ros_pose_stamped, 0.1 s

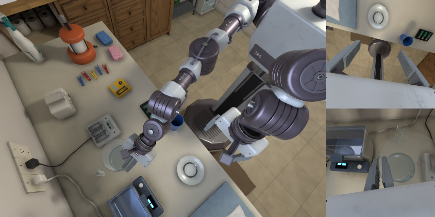R 841 -8 115, 70 12 -71, 24 -97 7, 8. L 556 119 290, 0 0 -100, 0 -100 0, 104. Camera 789 78 760, -30 -29 -91, -80 59 7
right_pose: {position: {x: 0.8412, y: -0.0080, z: 0.1152}, orientation: {x: -0.915, y: -0.126, z: -0.382, w: 0.012}}
right_gripper: {position: 0.0084}
left_pose: {position: {x: 0.5561, y: 0.1190, z: 0.2896}, orientation: {x: -1.000, y: 0.000, z: 0.001, w: 0.000}}
left_gripper: {position: 0.1040}

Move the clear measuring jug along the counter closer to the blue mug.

right_pose: {position: {x: 0.8412, y: -0.0079, z: 0.1155}, orientation: {x: -0.914, y: -0.127, z: -0.384, w: 0.010}}
right_gripper: {position: 0.0001}
left_pose: {position: {x: 0.5560, y: 0.1190, z: 0.2897}, orientation: {x: -1.000, y: 0.000, z: 0.000, w: 0.000}}
